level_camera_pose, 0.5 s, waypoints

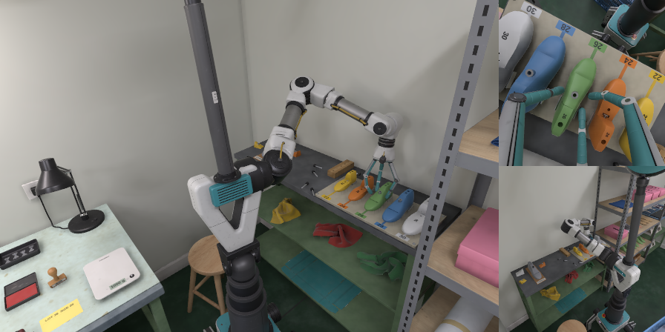R 463 773 1074, -10 99 -11, -57 3 82, 47, tips 0 -47 200, 18 11 200, -18 11 200. Base. Camera 813, -4 49 87, 100 9 0
R616693519490599489443503582047t500500500i500500500m500500500 B500500500

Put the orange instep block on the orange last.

R615688519489599489444503583048
